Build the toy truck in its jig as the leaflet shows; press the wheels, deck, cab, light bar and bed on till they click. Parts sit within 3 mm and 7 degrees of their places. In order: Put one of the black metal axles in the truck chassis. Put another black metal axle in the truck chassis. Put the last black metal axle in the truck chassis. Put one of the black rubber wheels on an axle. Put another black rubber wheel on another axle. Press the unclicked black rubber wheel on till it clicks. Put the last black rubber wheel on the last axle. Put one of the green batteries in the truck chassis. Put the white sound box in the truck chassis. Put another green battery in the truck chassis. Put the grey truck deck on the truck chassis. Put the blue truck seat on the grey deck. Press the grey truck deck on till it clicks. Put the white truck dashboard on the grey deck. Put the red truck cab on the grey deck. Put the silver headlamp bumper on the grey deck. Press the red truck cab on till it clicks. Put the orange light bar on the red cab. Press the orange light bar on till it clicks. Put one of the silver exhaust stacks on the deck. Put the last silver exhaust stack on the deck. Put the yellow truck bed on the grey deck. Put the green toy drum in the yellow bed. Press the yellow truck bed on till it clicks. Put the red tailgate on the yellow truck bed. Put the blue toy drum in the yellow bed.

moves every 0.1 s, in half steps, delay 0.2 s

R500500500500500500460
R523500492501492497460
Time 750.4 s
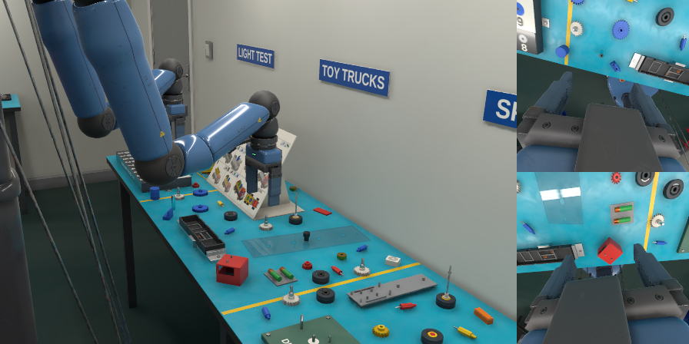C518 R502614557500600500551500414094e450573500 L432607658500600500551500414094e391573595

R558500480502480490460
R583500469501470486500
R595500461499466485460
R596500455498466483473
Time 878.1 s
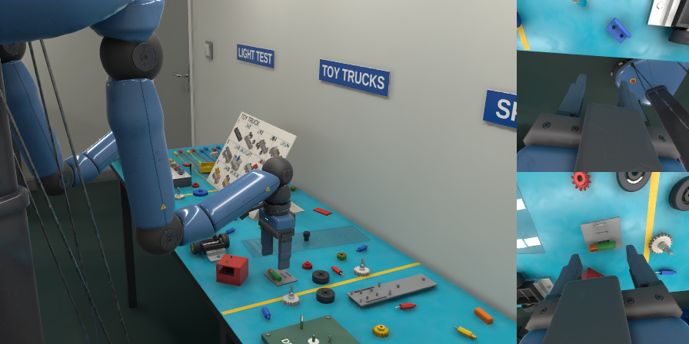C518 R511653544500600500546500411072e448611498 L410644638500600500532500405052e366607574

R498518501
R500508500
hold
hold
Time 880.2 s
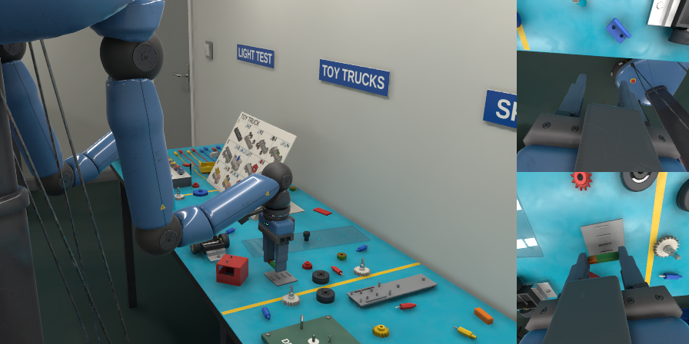C518 R510652547500600501546501411048e449610499 L410644638500600500532500405052e366607574

R451476586511494503500
R444480582511496503500
R437486577505502504500
R430494572499508503500
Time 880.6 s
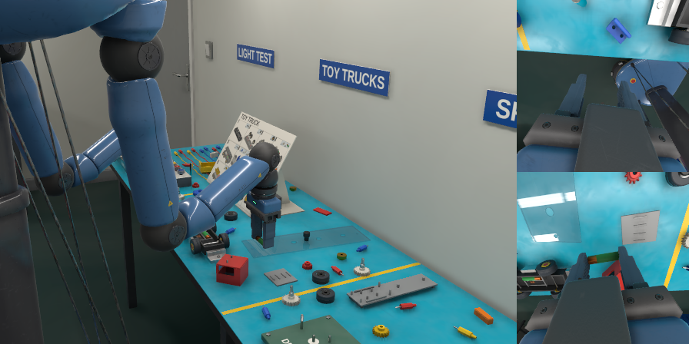C518 R501645562499600507549506413048e450610502 L410644638500600500532500405052e366608574

R424500566495512503500
R421502560493514504500
R417504553494514501500
R416504550493514499500
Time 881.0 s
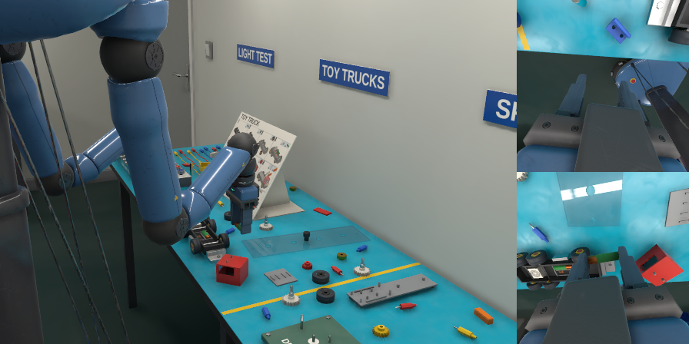C518 R486643578498600507545507411048e450609508 L410644638500600500532500405052e366608574

R417510544493510499500
R423518539495504498500
R445528529499496498500
R467534520502490499500
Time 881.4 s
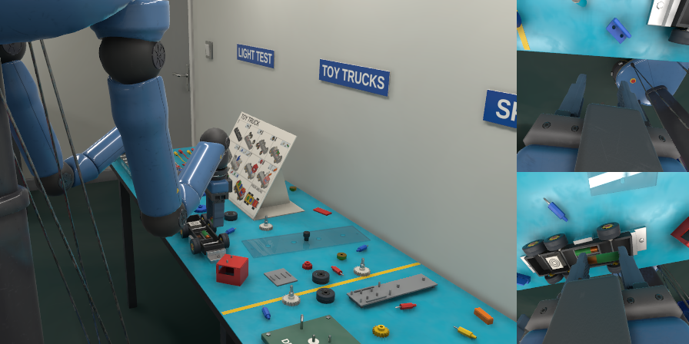C518 R465645591499600500536501407048e446608516 L410644638500600500532500405052e366607574

R485524510500492500500
hold
hold
hold
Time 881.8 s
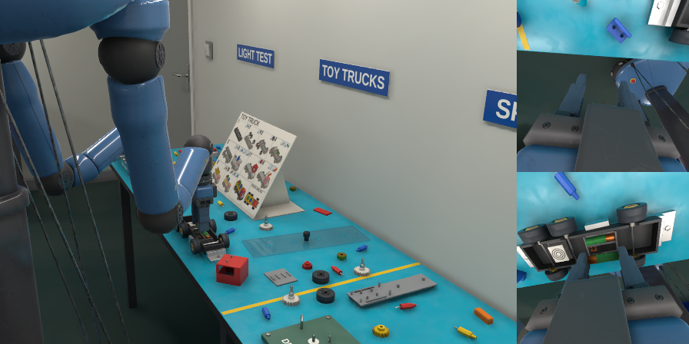C518 R459651595500600500541500409048e445608517 L410644638500600500532500405052e366607574

R499514498
R499528498
R500528500
R500520500
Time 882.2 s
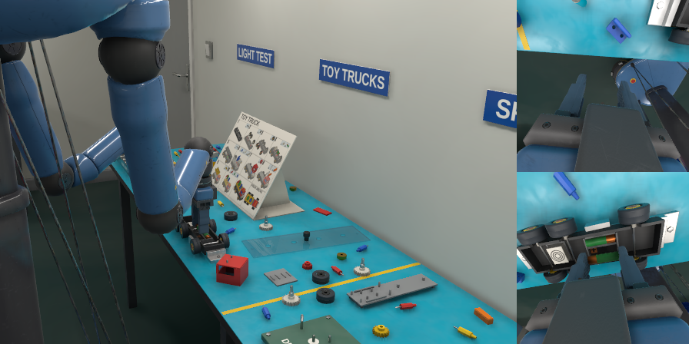C518 R459653594500600500541500409048e445608517 L410644638500600500532500405052e366607574

R500510500
hold
hold
R502500499502500499510
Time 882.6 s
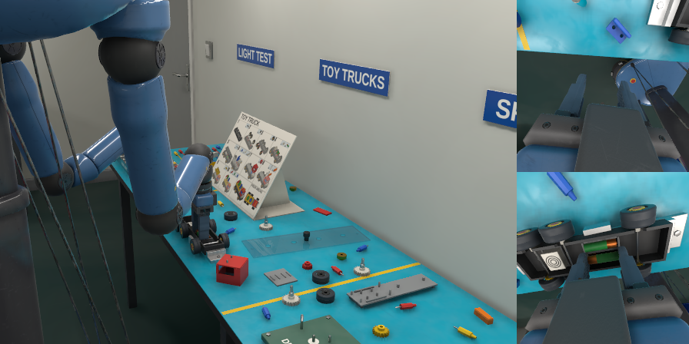C518 R459657594500600500541500409048e445608516 L410644638500600500532500405052e366607574

R502500499500500500507
R500500500500500500500
R500500500
R499494498
R499482498
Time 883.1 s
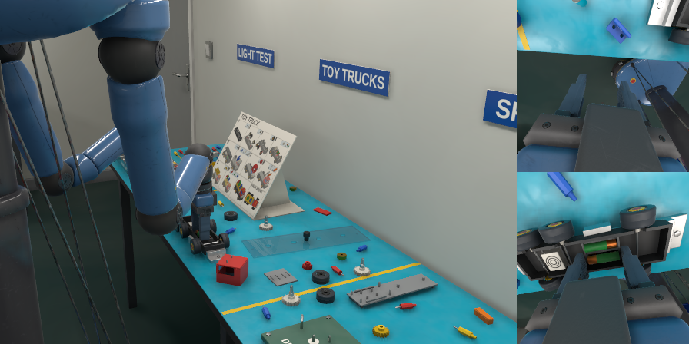C518 R459657594500600500541500409055e445608516 L410644638500600500532500405052e366608574

R499480498
R500488500
hold
hold
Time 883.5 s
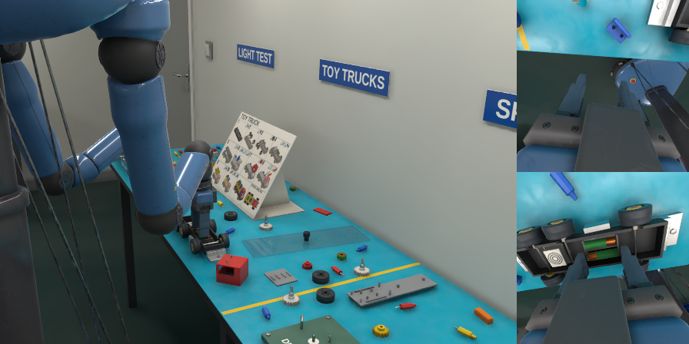C518 R459654594500600501541500409055e445608516 L410644638500600500532500405052e366607574

R500500500500500500466
hold
hold
hold
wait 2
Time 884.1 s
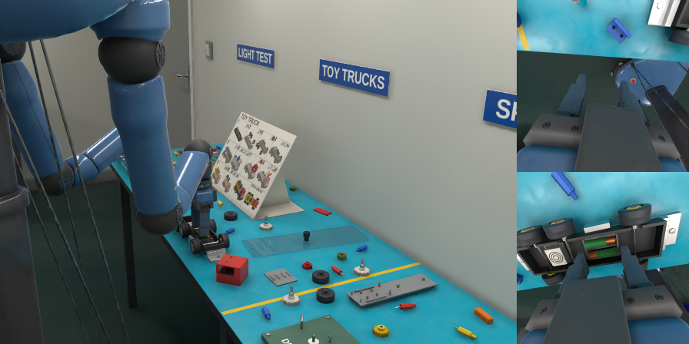C518 R459654594500600501541500409041e445608516 L410644638500600500532500405052e366607574

hold
hold
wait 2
R500506500
R500512500
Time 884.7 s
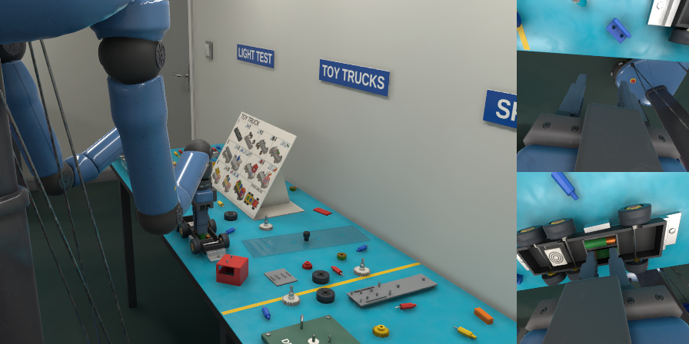C518 R459654594500600501541500409021e445608516 L410644638500600500532500405052e366607574

R500514500
R500514500
R500518500
R499522498
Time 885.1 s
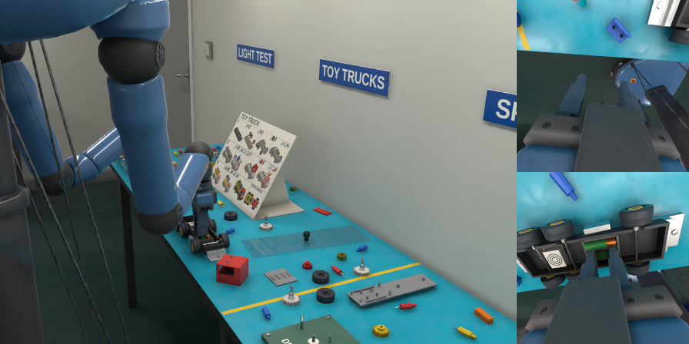C518 R459656594500600501541501409021e445608516 L410644637500600500532500405052e366607574

R499518498498500501500
hold
hold
R499492498
R504466498
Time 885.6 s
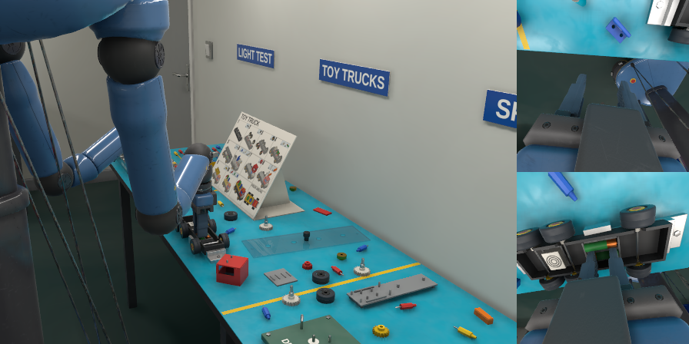C518 R459657594500600501541500409021e445608516 L410644637500600500532500405052e366607574

R524446494499506498500
R550446482498512496500
R576464473495516496500
R595482465495518496540
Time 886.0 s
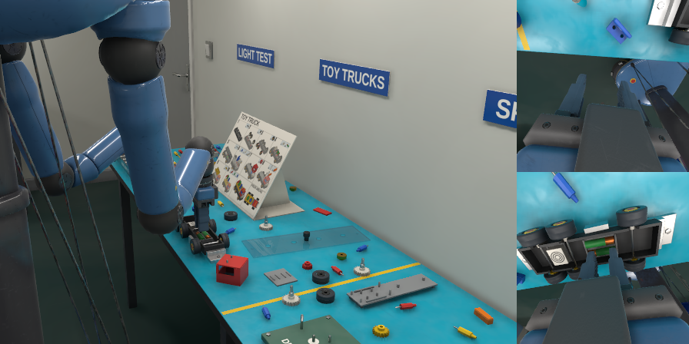C518 R461650594500600500539500408021e446608517 L410644638500600500532500405052e366608574

R603494468496512497540
R605500471496504500540
R603502472498498501540
R601502469499494503540
